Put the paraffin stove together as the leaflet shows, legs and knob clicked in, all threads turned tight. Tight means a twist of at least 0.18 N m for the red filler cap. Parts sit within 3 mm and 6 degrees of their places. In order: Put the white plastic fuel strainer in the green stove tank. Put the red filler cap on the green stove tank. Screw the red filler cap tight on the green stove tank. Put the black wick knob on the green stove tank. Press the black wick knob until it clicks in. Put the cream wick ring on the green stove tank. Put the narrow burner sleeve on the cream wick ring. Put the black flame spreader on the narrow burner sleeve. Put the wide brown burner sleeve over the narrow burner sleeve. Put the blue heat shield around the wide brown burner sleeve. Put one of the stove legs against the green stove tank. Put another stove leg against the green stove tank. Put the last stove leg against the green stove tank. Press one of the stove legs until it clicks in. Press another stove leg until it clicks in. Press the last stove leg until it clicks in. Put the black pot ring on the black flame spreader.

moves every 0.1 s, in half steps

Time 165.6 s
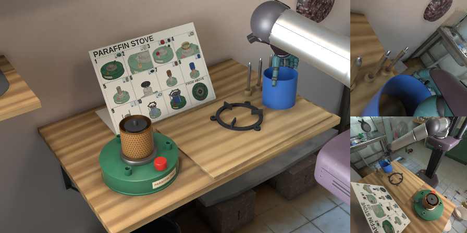C534 R584689590500600500543500590096t517478618i522613621m504610623r487606622l472604602e552597487

R445426456500484500500e473436449
R420418442500480500500t497502500i498490503m501493501r501496501
R407422431500476500500
R397430424500476500500
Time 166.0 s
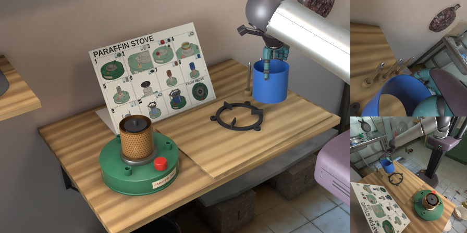C534 R571676580500600501533499595096t516478617i521612621m504610623r487606622l472604602e547586478

R392440418500474500500
R387448414498474499500
R385454414498474499500e468456405
R385456414498474499500e470466406
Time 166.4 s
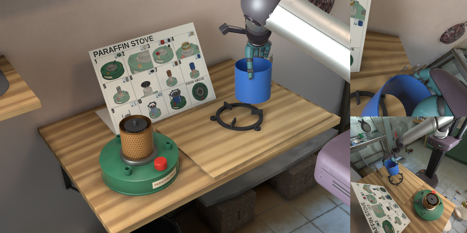C534 R555669569500600501521499598096t516478617i521611621m504610623r487606622l472604602e542576463

R385458416500474500500m501492502r501495501
R385460414500474500500
R385458414499476502500
R385458414499476502500
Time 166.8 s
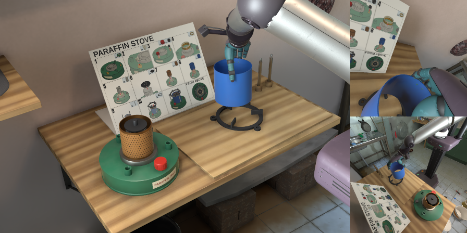C534 R534662554500600501505499600096t516478617i521611621m504609624r487605622l472604602e539571448

R385458414500476500500
R385460414500474500500e490492417
R385458414500474500500
R385458416498474499500i498491503r502494501
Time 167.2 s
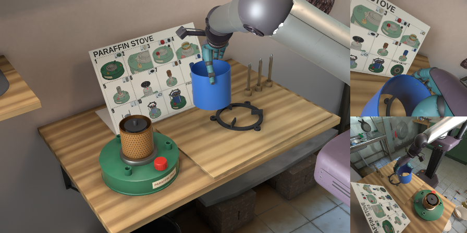C534 R516656540500600501491499600096t516478617i521611621m504609624r487605622l472604602e537568435

R383458415498474499500
R385458416500474500500
R385458414499474502500e499502439
R385458414499474502500e498506442
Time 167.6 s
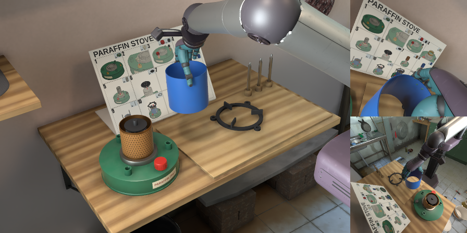C534 R497649527500600501477499597096t516478617i521611621m504609624r488605622l472604602e537568424

R385458414500476500500e498508449
R383458413500476500500e497508457
R385458414500476500500e497510463
R390460417499476502500e497512472
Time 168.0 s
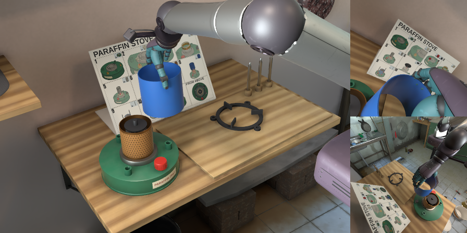C534 R478643513500600501465500594096t516478617i521611621m504609624r488605622l472604602e537569416

R397466422499476502500
R413480433499480502500
R428494445500482500500
R451512463500488500500
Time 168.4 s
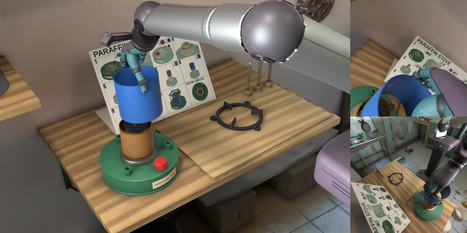C534 R464641503500600501455499589096t516478617i521611621m504609624r488605622l472604602e536571413

R473522479500492500500
R490520491
hold
hold
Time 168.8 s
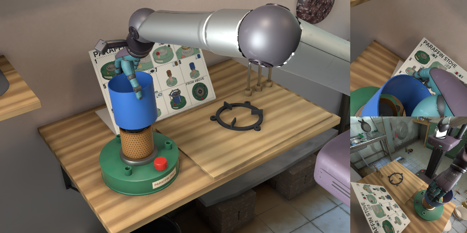C534 R462644501500600501452500588096t516478617i521611621m504609624r488605622l472604602e535573413

hold
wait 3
R505496497
hold
hold
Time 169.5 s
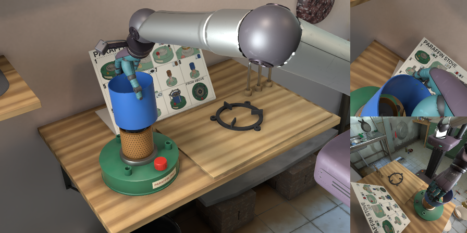C534 R462644501500600501452500588096t516478617i521611621m504609624r488605622l472604602e535573413

hold
hold
R503510503502500507500
R504526506504500512500
R504552506
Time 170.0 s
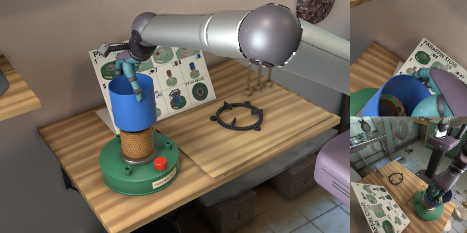C534 R462646502497600502452497588096t516478617i521611621m504609624r488605622l472604602e535573413

R503576503
R504592501e478544503
R504598499e475550504
R504590499e479548506
